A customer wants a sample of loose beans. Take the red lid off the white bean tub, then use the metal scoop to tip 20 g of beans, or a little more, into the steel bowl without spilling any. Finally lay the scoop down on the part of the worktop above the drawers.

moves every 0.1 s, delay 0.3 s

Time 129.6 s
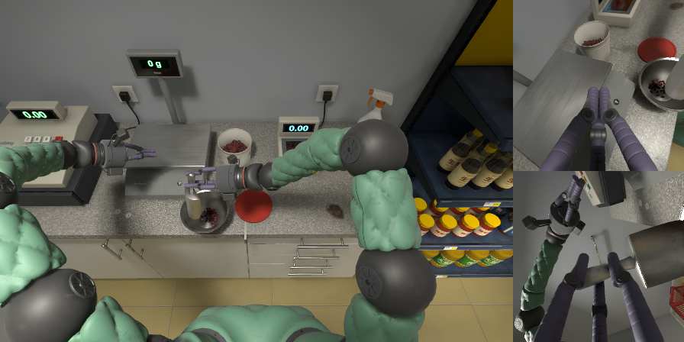C554 R450663361402520509522593529029e545580318 L414667390572553545563478425002e397582297

R488501492500502500500
R490500492500502500500
R491500492
R491499493
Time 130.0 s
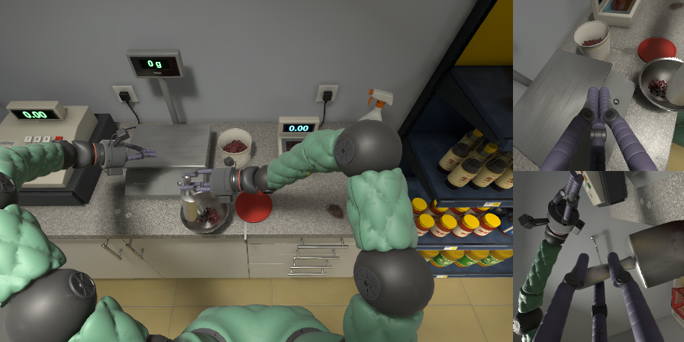C554 R446664359403520510522593528029e542580317 L414667390572553545563478425002e397582297

R490499493
R490498493
hold
hold
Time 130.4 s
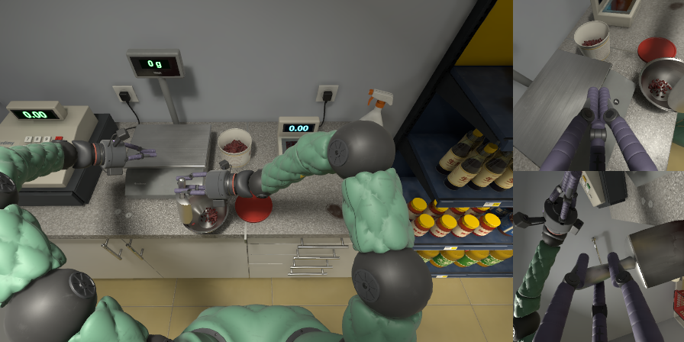C554 R443665357403520511523593528029e540580317 L414667390572553545563478425002e397582297

hold
R501498498
hold
hold
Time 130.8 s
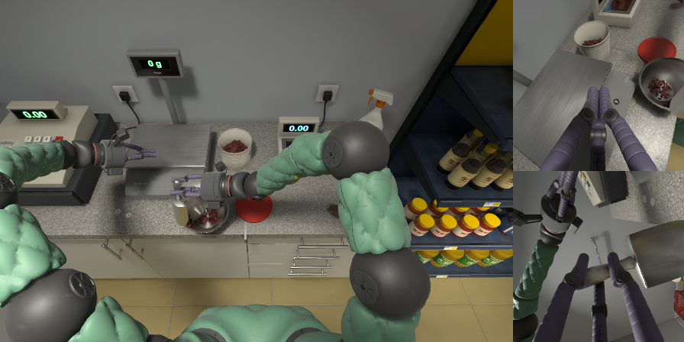C554 R441665356403520511523593528029e538580317 L415667390572553545563478425002e398582297

hold
hold
hold
hold
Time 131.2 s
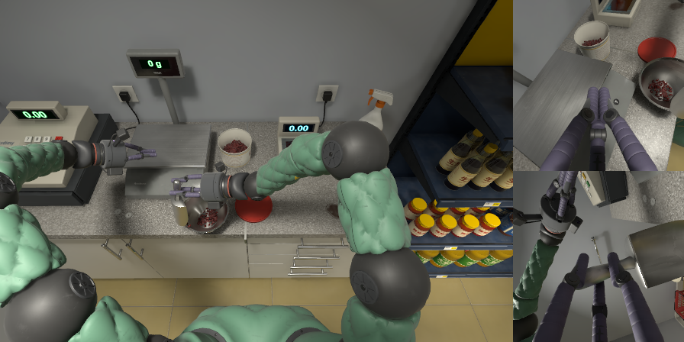C554 R441665356403520511523593528029e538580317 L415667390572553545563478425002e398582297

R503499500
R505500502
R505503502
R504506501
R501507499e497506510
R499507497e495507509
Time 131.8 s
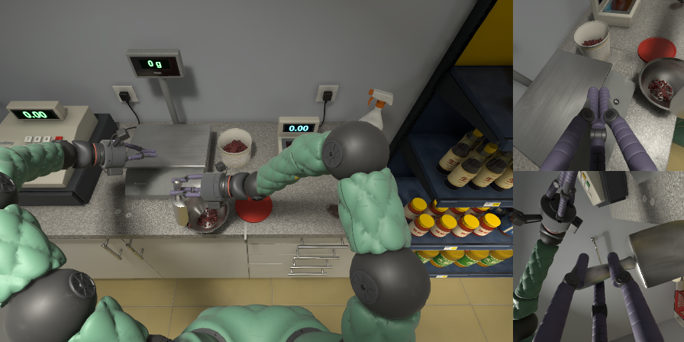C554 R441665356403520511523593528029e539581317 L415667390572553545563478425002e398582297

R496504495
R492502493
R489499492
R487498491
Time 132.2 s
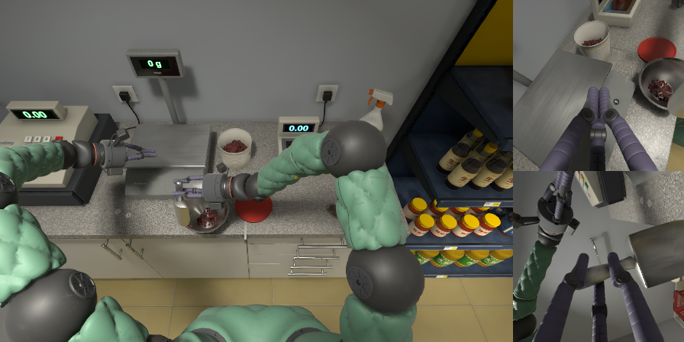C554 R441668356403520511523593528029e538582319 L414667390572553545563478425002e398582297

R490498493
hold
hold
R501498498
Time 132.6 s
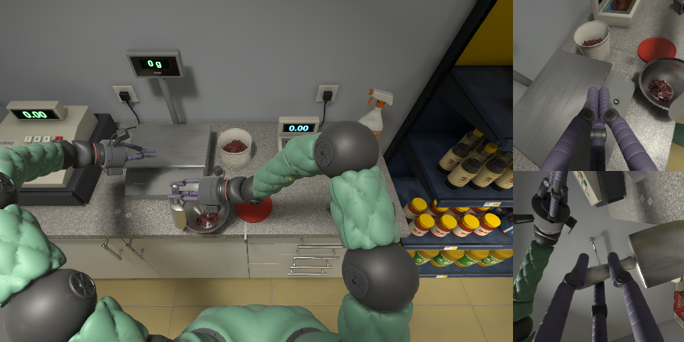C554 R437668354403520511522593528029e534582319 L414667390572553545563478425002e398582297

hold
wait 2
R499488497501500500500
R498478496502500499500
R497472494504498495500
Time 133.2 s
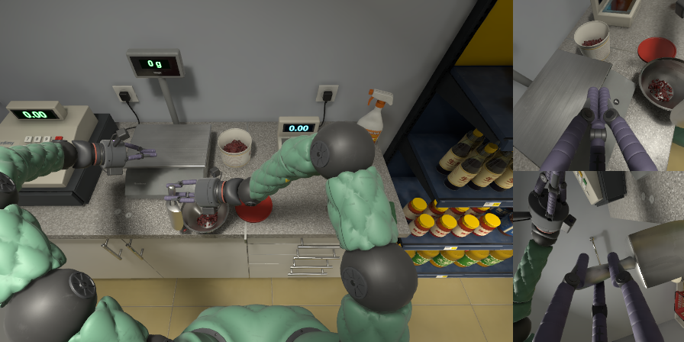C554 R436668353403520511523593528029e534582319 L415667390572553545563478425002e398582297

R498474492507496490500
R500479492510494486500
R501485492512492483500
R503490492513491482500
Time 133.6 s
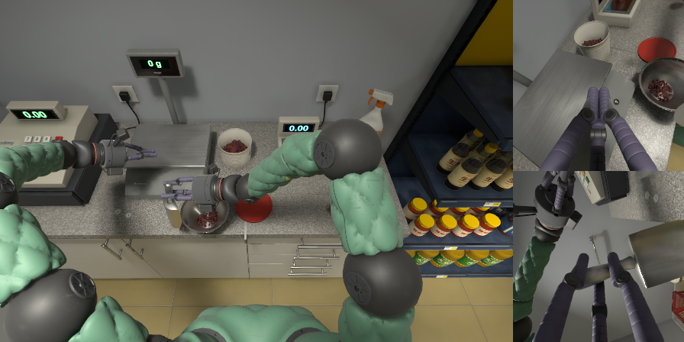C554 R435662352404524511526591532029e535576314 L415667390572553545563478425002e398582297

R503492491514491482500
R503497489515490483500
R502500487516489484500
R502507484516487485500 L503501496500501500500
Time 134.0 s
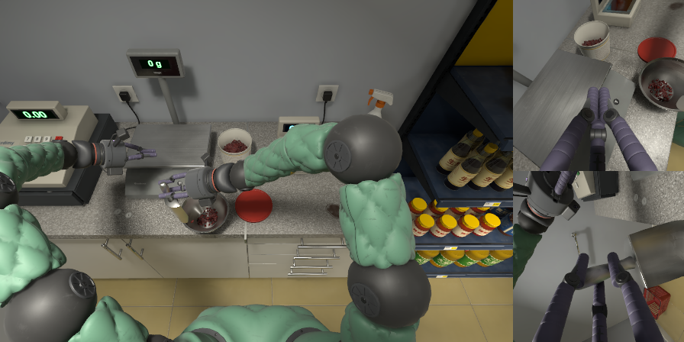C554 R436658350409542506539579547029e535568307 L415667390572553545563478425002e398582297

R502511483517486486500 L506504493500502501500
R502516480517485488500 L512510487499504501500
R502519478517484490500 L517514482498506502500
R502521477517483491500 L523520475497508502500
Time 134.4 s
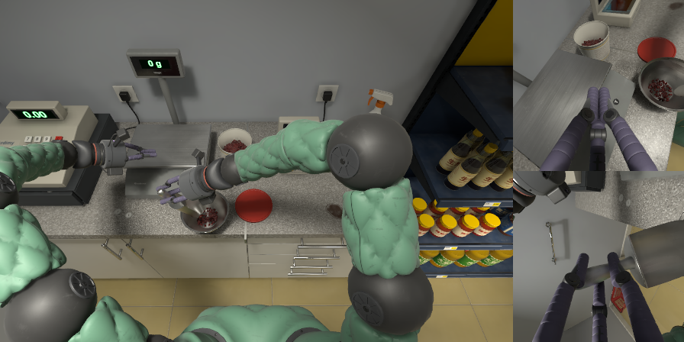C554 R436660346416555504545564563029e535564304 L415667390572553544562478425002e398582297

R501522477517483491500 L526524471497509503500
R501522477517483491500 L529528467497510503500
R501523476517483491500 L531530465497511503500
R501523476517483491500 L533531463496512504500
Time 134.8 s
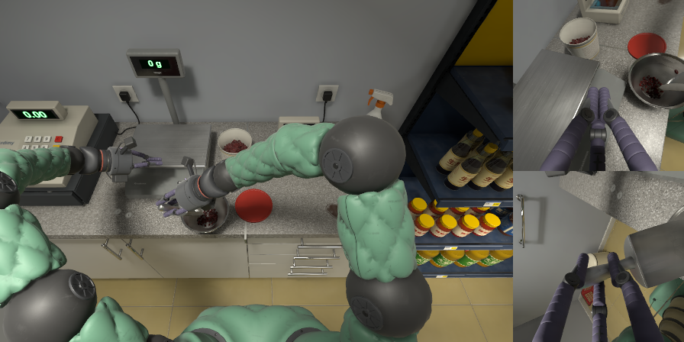C554 R436666339423564501538545581029e532564302 L420673384574555538558478421002e398582297

R502523477517484491500 L533531463496512504500
R502523477516484491500 L532530464496512504500
R502522477516484491500 L530529466496511503500
R502522477517483490500 L527526470497510503500
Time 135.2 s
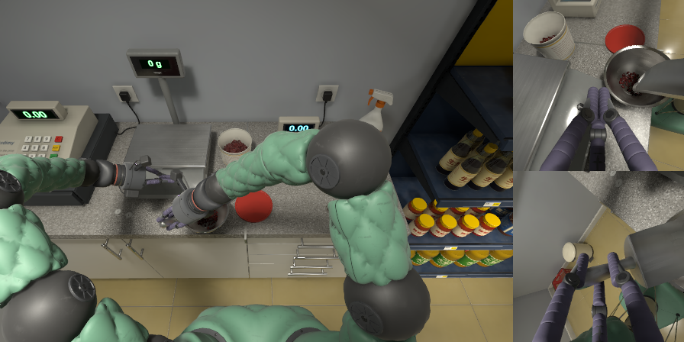C554 R436675331431573500523522595029e526565300 L431684372576560526547476415002e399583298

R502521478516484491500 L523522474497509503500
R501515484512488493500 L518516480498507502500
L512511485
L508506491
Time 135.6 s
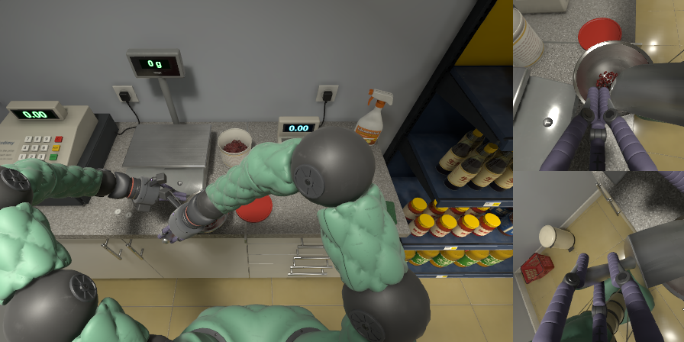C554 R436683325439579502506503600029e521566298 L440694362576563514538474411002e400585300

L504502495500501500500
L502499498
hold
hold
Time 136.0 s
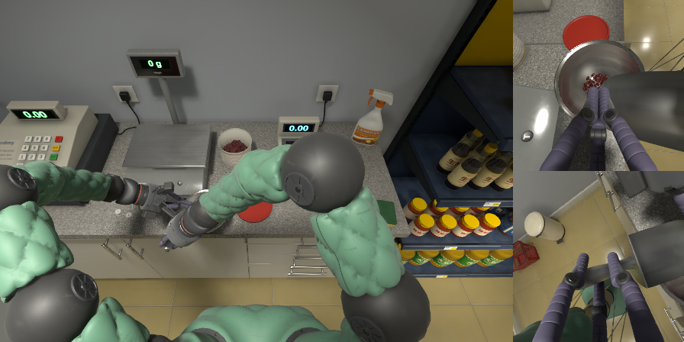C554 R436685323442581503500497600029e519566297 L443697358576564511535474410002e401586301

R504497499501499501500 L491486498500498501500
R506494500 L481474497500496501500
R512488502502497500500 L471464497500494500500
R519484504503496499500 L468462498500493500500
R535488510505493499500 L464463502500493500500
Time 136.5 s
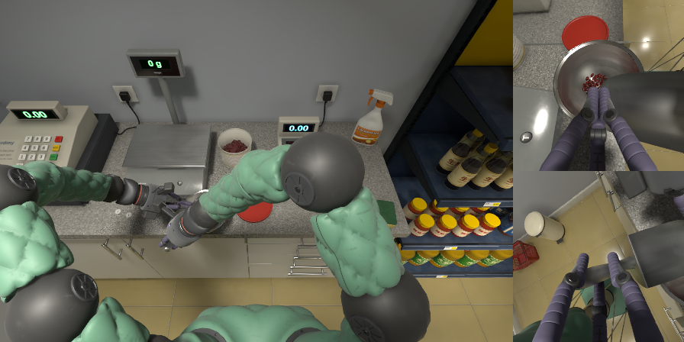C554 R436685322442581502500497600029e520566297 L441696358576564511535474410002e401584299

R551494516506490499500 L460465507500493500500
R563500520507488499500 L458467510500493500500
R569503522507487498500 L456467513500492500500
R570507521508487498500 L456468513500492500500
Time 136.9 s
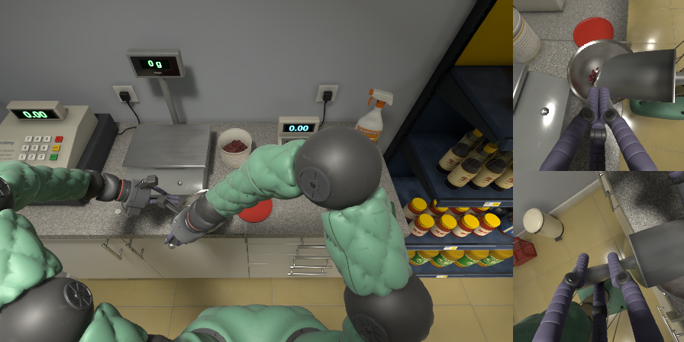C554 R443681325442581502494493600029e528563298 L430684359575564517542474413002e400577292

R570509522508487498500 L457469512500493500500
R570511521508486498500 L469478508500495500500
R570513523508486497500
R569514522508486497500
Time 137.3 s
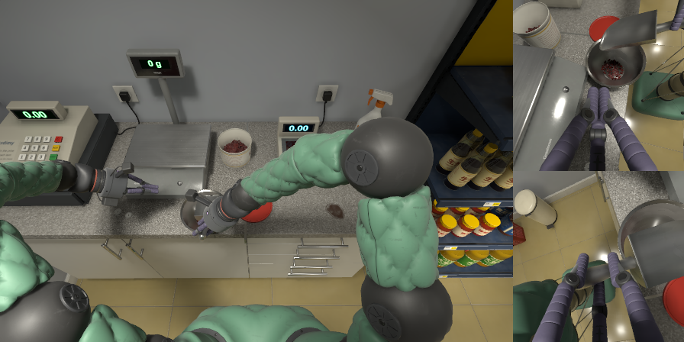C554 R464683332443582500480486597029e544563300 L415674363573564524550474417002e397576288

R569515522508487498500 L500497500
R569515523508487498500
R569515523508487498500
R569515523508487498500
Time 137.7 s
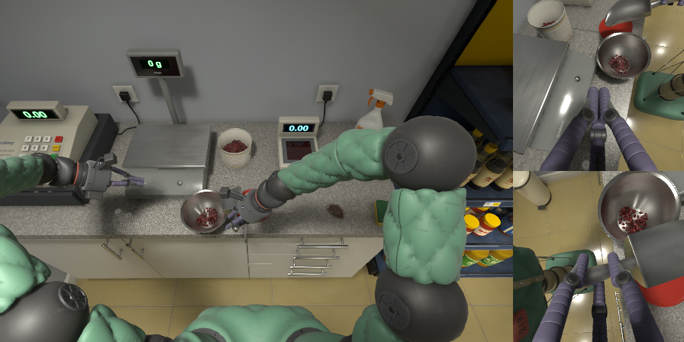C554 R484686339444583499467479592029e554565302 L409670365572564526552474419002e396576287

R569515523508487498500
R569515523508487498500
R569515523508487497500
R569515523508487497500
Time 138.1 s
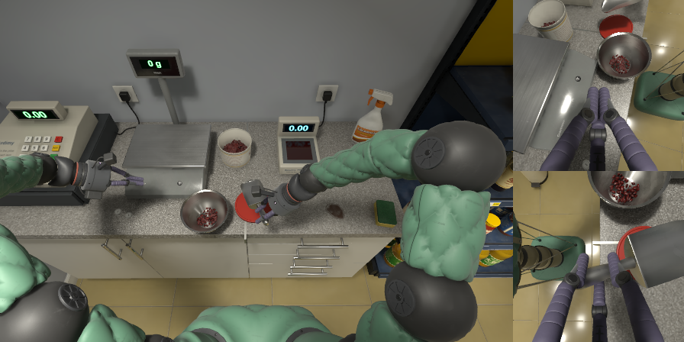C554 R506691346446584498454472584029e566569304 L409670365572564526552474419002e396576287

R569515524508487498500
R569516523508487498500
R567518522508487498500
R561522518508487498500
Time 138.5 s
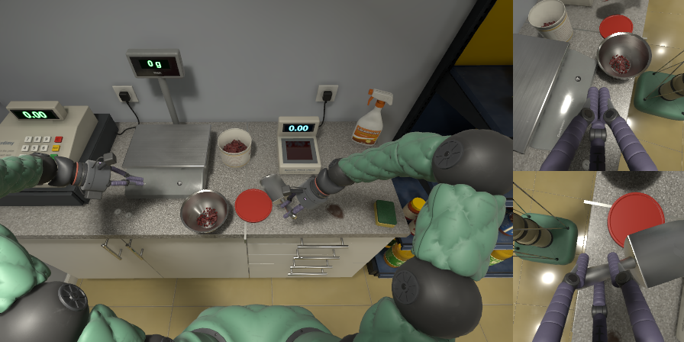C554 R530697354448585497440466572029e579576306 L409670365572564526552474419002e396576287

R555526515508488498500
R548530511507489498500
R541531508506491498500
R528522505504494499500
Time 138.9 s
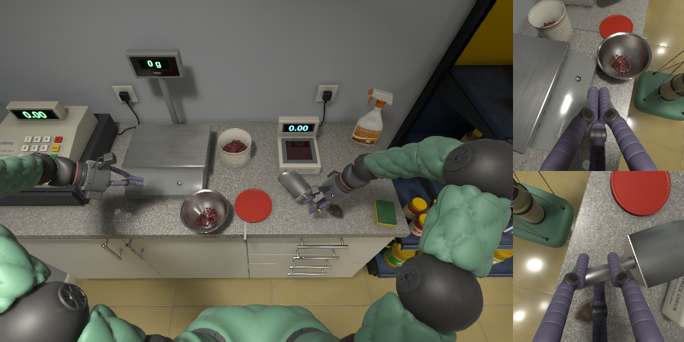C554 R551704361450586497430461560029e587584308 L409670365572564526553474419002e396576287

R515512502
hold
hold
hold
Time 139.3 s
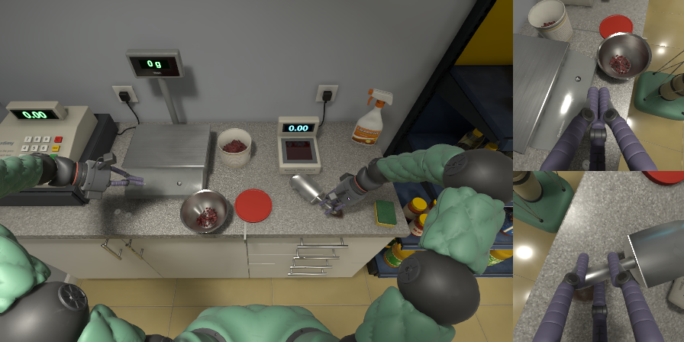C554 R563713364451587497424459550029e592592311 L409670364572564526553474419002e396576287

hold
hold
hold
hold
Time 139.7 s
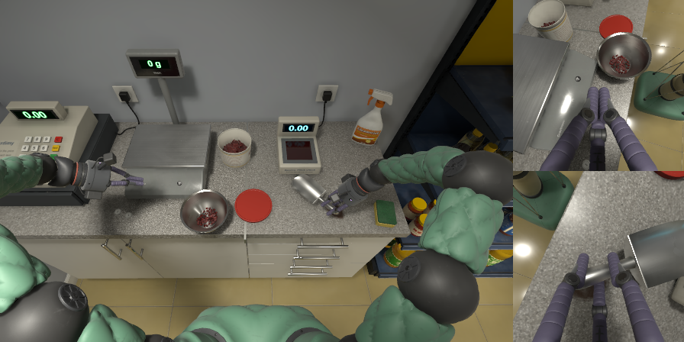C554 R564714364452587497423459550029e592592311 L409670365572564526552474419002e396576287

hold
R493503499
R486508499 L500499499
R481513499
R482514499
R488513499 L500498499
R494511499
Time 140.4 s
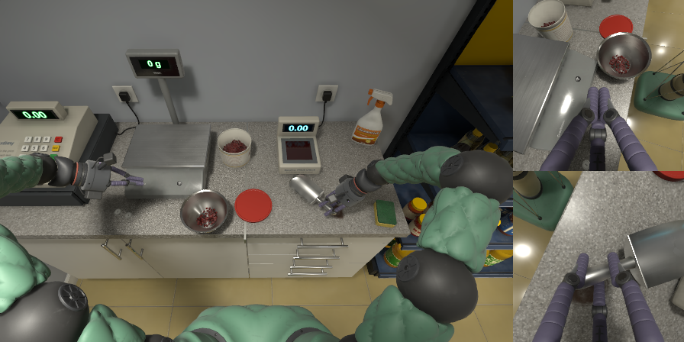C554 R561716364452587497423459550029e591593312 L409670365572564526553474419002e396576287

R499507499
R500503499
hold
hold
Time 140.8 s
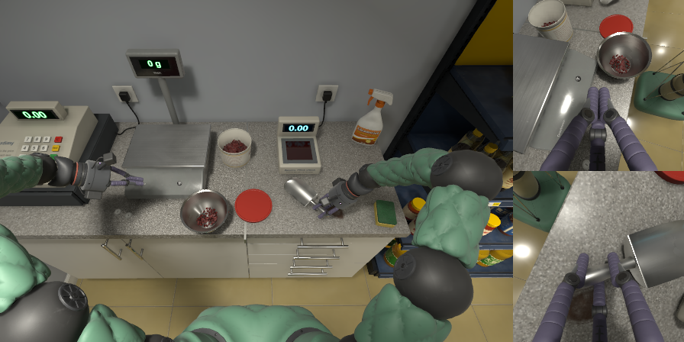C554 R558720364452587497423459550029e590595314 L409670365572564526552474419002e396576287

hold
hold
R500499499500499500522
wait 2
R501498499
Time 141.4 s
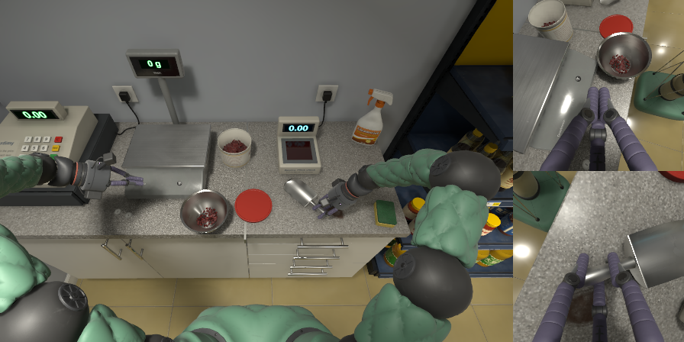C554 R558721364452587497423459550029e590596315 L409670365572564526552474419002e396576287

hold
hold
hold
hold
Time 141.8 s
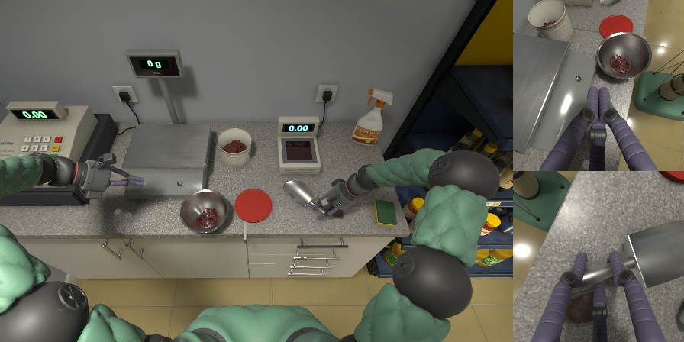C554 R558721364452587497423459549048e590596315 L409670365572564526552474419002e396576287

hold
hold
R501498499
R504492499
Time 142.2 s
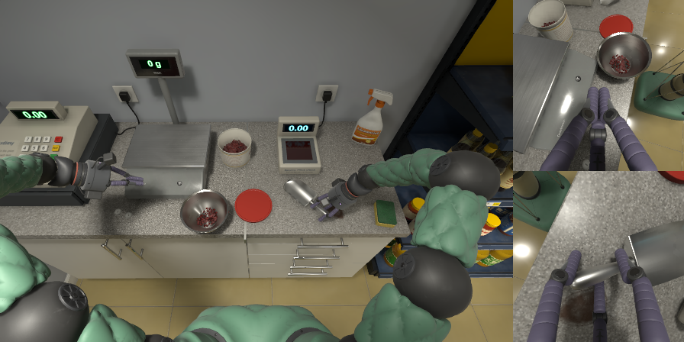C554 R558721364452587497423459549050e590596315 L409670365572564526552474419002e396576287

R508486500
R511480500
R512477500500501501500
R514472499500503502500
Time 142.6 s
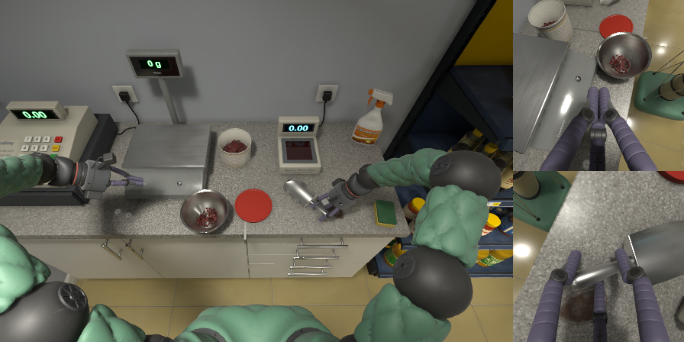C554 R559719364452588497423459549051e590595314 L409670365572564526552474419002e396576287

R515466498499506504500
R517459496498510506500
R517454494497514509500
R518451493497516511500
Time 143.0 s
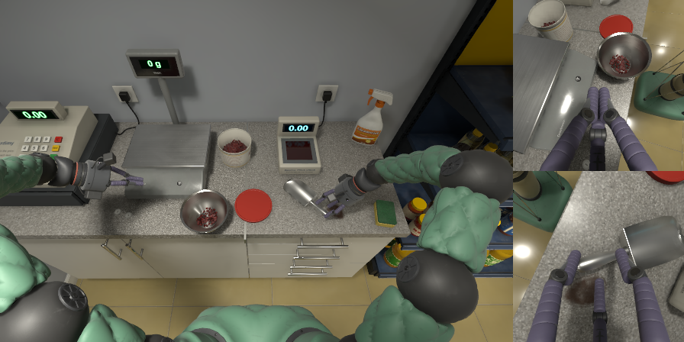C554 R563711364450587498425458551051e592590310 L409670365572564526552474419002e396576287

R518450492497518512500
R519450492497518512500
R517452493496517512500
R512465495497512509500
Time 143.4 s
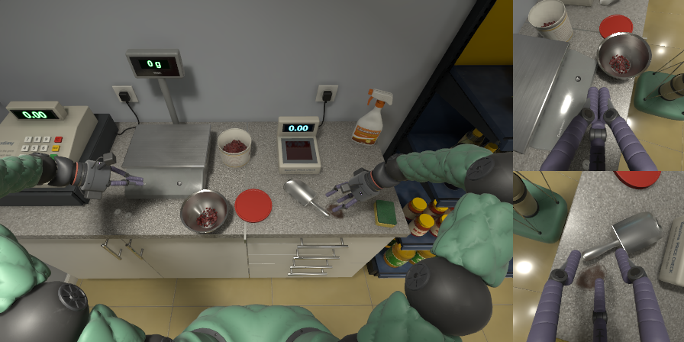C554 R568696363441581505440453564051e595582301 L409670365572564526552474419002e396576287

hold
R502493498
hold
hold
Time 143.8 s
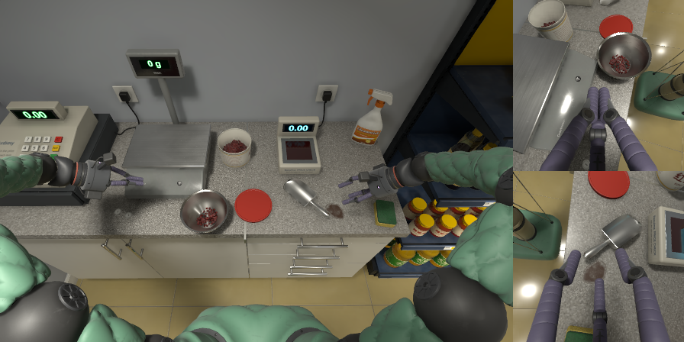C554 R573685361435575512455449574051e596577294 L409670365572564526552474419002e396576288

hold
L500498498500500500540
L500499499500500500540
L500499499500500500540
L500499499500500500540
L500498499500500500540
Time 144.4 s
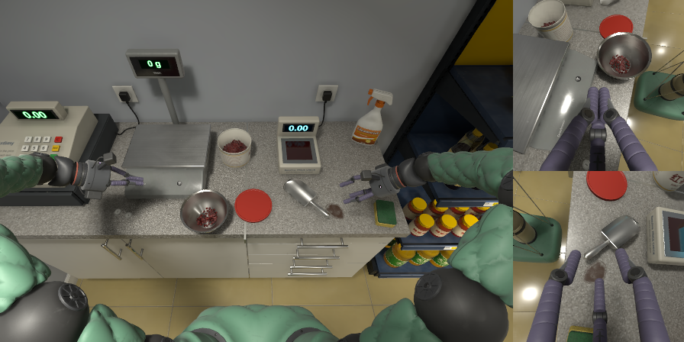C554 R573684361434574512456449574051e597577293 L409670365572564526552474419002e396576287

L500498499500500500536
hold
hold
hold
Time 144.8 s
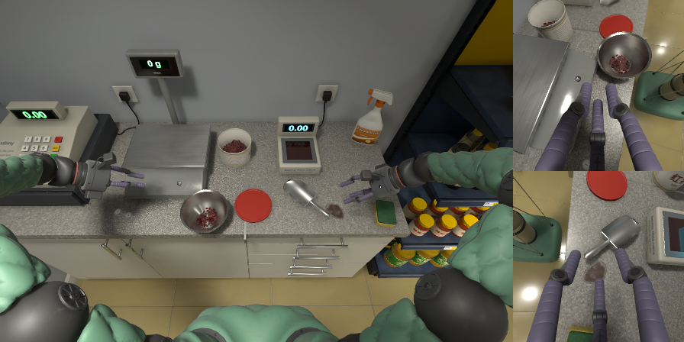C554 R573684361434574512456449574051e597577293 L409670365572564526552474419041e396576287

hold
hold
hold
hold
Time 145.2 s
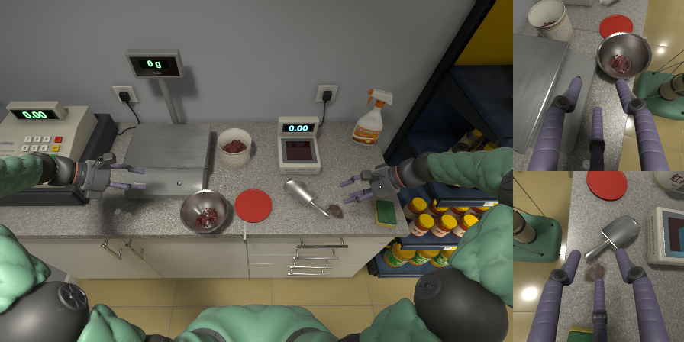C554 R573684361434574512456449574051e597577293 L409670365572564526552474419049e396576288

hold
hold
hold
hold
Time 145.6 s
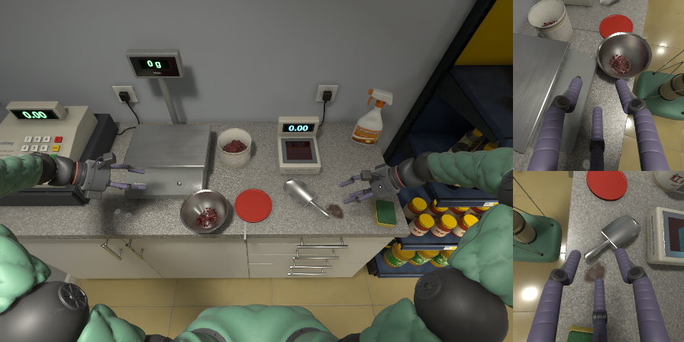C554 R573684361434574512456449574051e597577293 L409670365572564526552474419049e396576288

hold
hold
hold
hold
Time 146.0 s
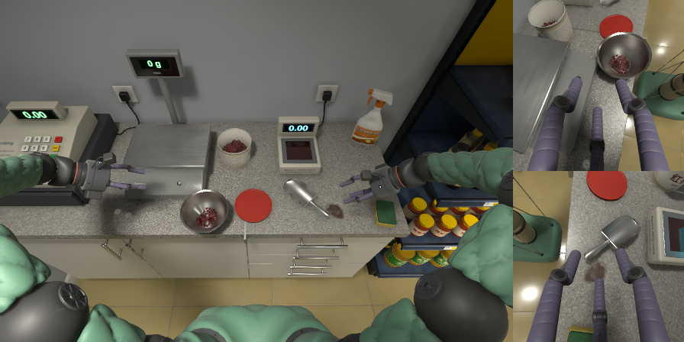C554 R573684361434574512456449574051e597577293 L409670365572564526552474419049e396576288

done
